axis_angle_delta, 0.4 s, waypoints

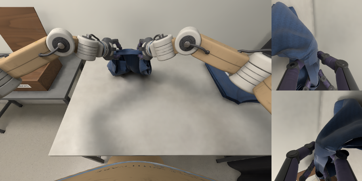R 619 -17 221, 77 34 -53, -57 0 -82, 0, tips 0 -7 147, 0 10 148. L 619 81 220, 77 -35 -53, 57 0 82, 0, tips 0 7 147, 0 -10 148. Base. Head 0 53. Camera 97 0 564, 60 0 -80, 0 -100 0

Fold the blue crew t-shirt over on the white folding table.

right position: -4.1 0.0 -4.0; rotation: 0.01 -1.00 -0.07 0.5; gripper: 0.0; thumb: 0.0 3.4 -2.3; index: 0.0 -4.8 -3.7
left position: -4.1 0.0 -4.0; rotation: 0.14 -0.99 0.04 0.4; gripper: 0.0; thumb: 0.0 -3.3 -2.2; index: 0.0 4.7 -3.6
